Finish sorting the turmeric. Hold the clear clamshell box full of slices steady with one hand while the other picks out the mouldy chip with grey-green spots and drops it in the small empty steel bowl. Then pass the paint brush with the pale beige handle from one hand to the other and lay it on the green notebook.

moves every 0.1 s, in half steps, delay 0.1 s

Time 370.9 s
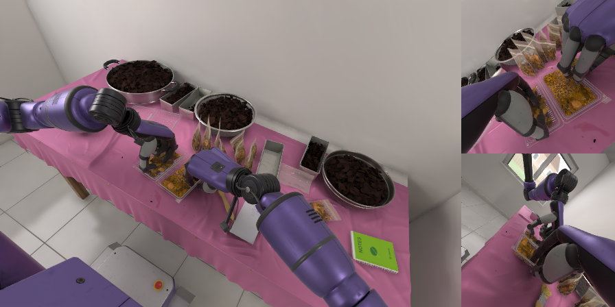C548 R485685375479592532424464555005t526565717i541596720m510597719r482573603l462572594e583617229 L443688397494598480441481421017t530449695i529387698m511424630r483429615l463432604e315650410

L498476501
L500484500
hold
hold
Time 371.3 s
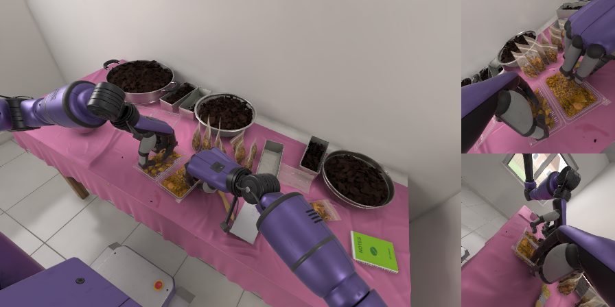C548 R485685375479592532424464555005t526565717i541596720m510597719r482573603l462572594e583617229 L443684397494598480441481421017t530449695i529387698m511424630r483429615l463432604e316649411

hold
hold
hold
hold
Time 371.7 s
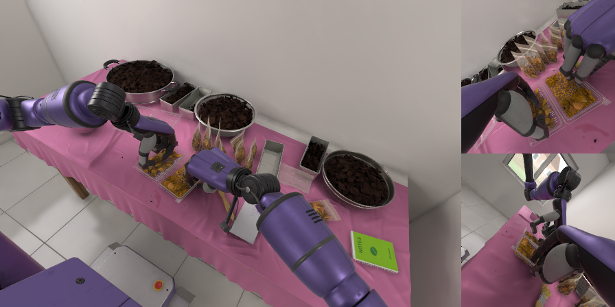C548 R485685375479592532424464555005t526565717i541596720m510597719r482573603l462572594e583617229 L443684397494598480441481421017t530449695i529387698m511424630r483429615l463432604e316648411

hold
hold
hold
hold
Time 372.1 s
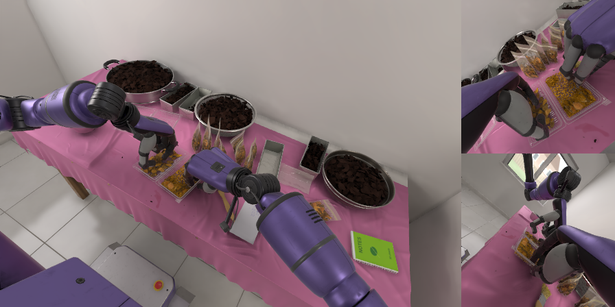C548 R485685375479592532424464555005t526565717i541596720m510597719r482573603l462572594e583617229 L444684397494598480441481421017t530449695i529387698m511424630r483429615l463432604e316648411

hold
hold
hold
hold
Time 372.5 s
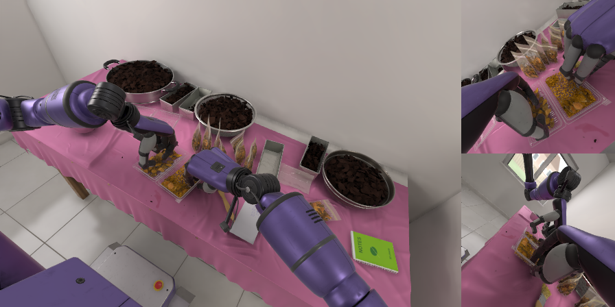C548 R485685375479592532424464555005t526565717i541596720m510597719r482573603l462572594e583617229 L444684397494598480441481421017t530449695i529387698m511424630r483429615l463432604e316648411

hold
hold
hold
hold
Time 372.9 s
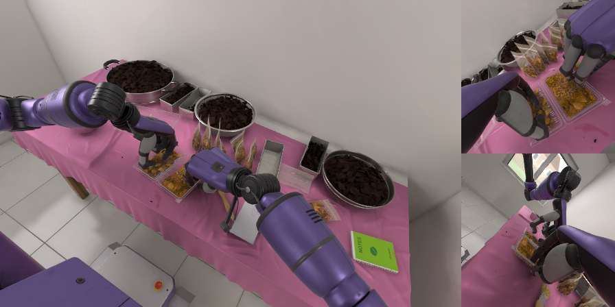C548 R485685375479592532424464555005t526565717i541596720m510597719r482573603l462572594e583617229 L444684397494598480441481421017t530449695i529387698m511424630r483429615l463432604e316648411

hold
hold
hold
hold
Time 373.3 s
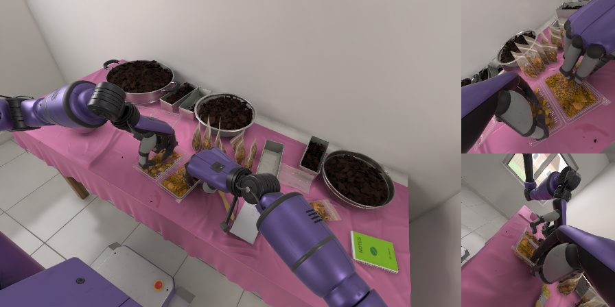C548 R485685375479592532424464555005t526565717i541596720m510597719r482573603l462572594e583617229 L444684397494598480441481421017t530449695i529387698m511424630r483429615l463432604e316648411

hold
hold
hold
hold
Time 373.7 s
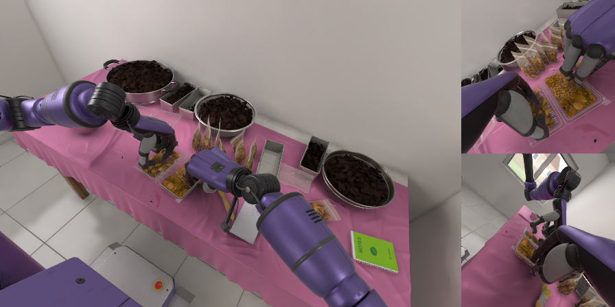C548 R485685375479592532424464555005t526565717i541596720m510597719r482573603l462572594e583617229 L444684397494598480441481421017t530449695i529387698m511424630r483429615l463432604e316648411

hold
hold
hold
hold
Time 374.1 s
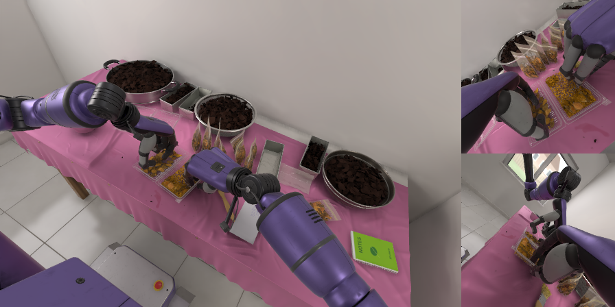C548 R485685375479592532424464555005t526565717i541596720m510597719r482573603l462572594e583617229 L444684397494598480441481421017t530449695i529387698m511424630r483429615l463432604e316648411

hold
hold
hold
hold
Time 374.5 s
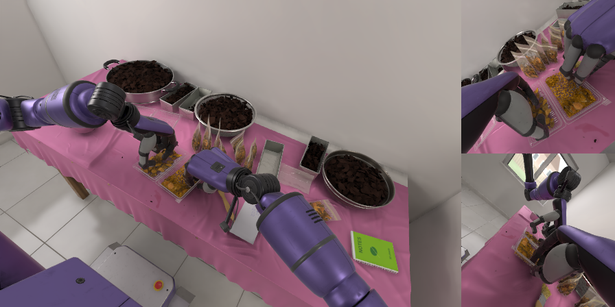C548 R485685375479592532424464555005t526565717i541596720m510597719r482573603l462572594e583617229 L444684397494598480441481421017t530449695i529387698m511424630r483429615l463432604e316648411

hold
hold
hold
hold
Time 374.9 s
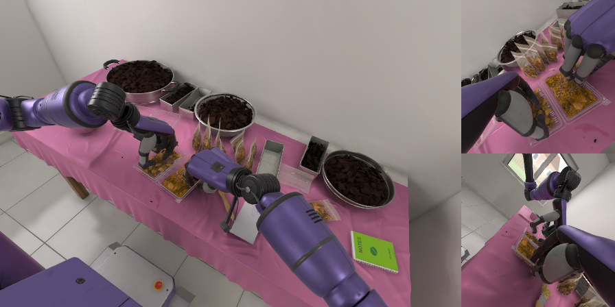C548 R485685375479592532424464555005t526565717i541596720m510597719r482573603l462572594e583617229 L444684397494598480441481421017t530449695i529387698m511424630r483429615l463432604e316648411

hold
hold
hold
hold
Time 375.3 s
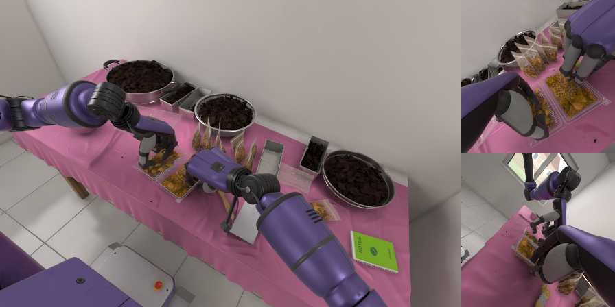C548 R485685375479592532424464555005t526565717i541596720m510597719r482573603l462572594e583617229 L444684397494598480441481421017t530449695i529387698m511424630r483429615l463432604e316648411

hold
hold
hold
hold
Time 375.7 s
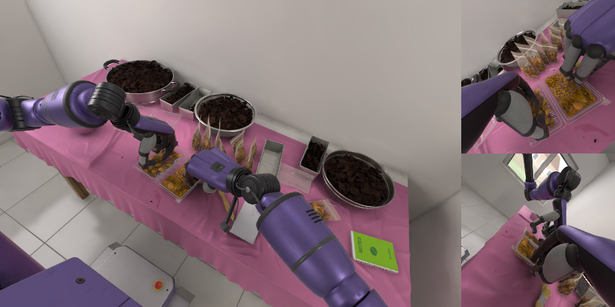C548 R485685375479592532424464555005t526565717i541596720m510597719r482573603l462572594e583617229 L444684397494598480441481421017t530449695i529387698m511424630r483429615l463432604e316648411

hold
hold
hold
hold
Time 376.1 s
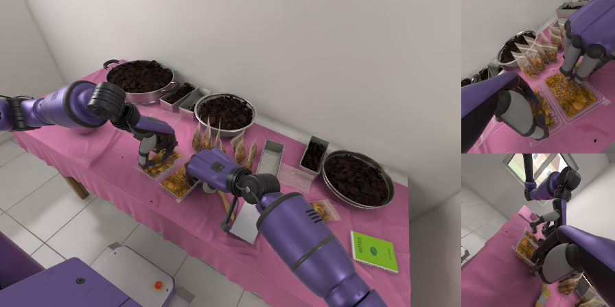C548 R485685375479592532424464555005t526565717i541596720m510597719r482573603l462572594e583617229 L444684397494598480441481421017t530449695i529387698m511424630r483429615l463432604e316648411

hold
hold
hold
hold
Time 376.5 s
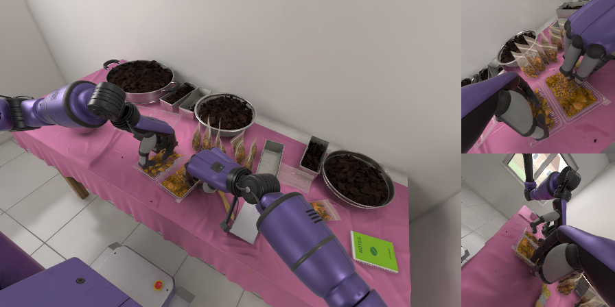C548 R485685375479592532424464555005t526565717i541596720m510597719r482573603l462572594e583617229 L444684397494598480441481421017t530449695i529387698m511424630r483429615l463432604e316648411

hold
hold
hold
hold
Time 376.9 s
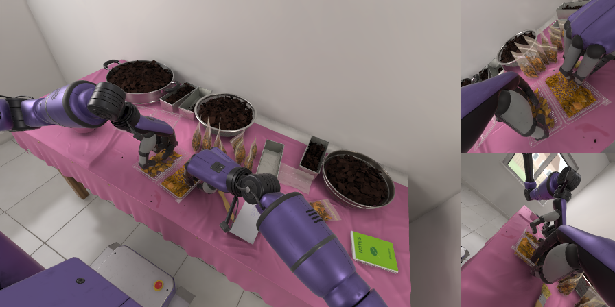C548 R485685375479592532424464555005t526565717i541596720m510597719r482573603l462572594e583617229 L444684397494598480441481421017t530449695i529387698m511424630r483429615l463432604e316648411

hold
hold
hold
hold
